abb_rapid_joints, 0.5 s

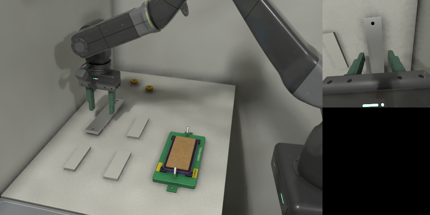R joints 8 57 59 0 64 91, 680 -159 50, 0 0 -100, 99 -16 0, 54. Torso joints 467. Camera 401 703 566, 10 -86 -50, -99 -13 3
MoveAbsJ [8.5,56.7,59.0,-0.2,64.4,90.6], vmax, fine, tool0;
g_MoveTo 54.1;
Set_torso [467.3];

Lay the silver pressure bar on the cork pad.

MoveAbsJ [8.7,58.7,60.0,-0.2,61.2,90.2], vmax, fine, tool0;
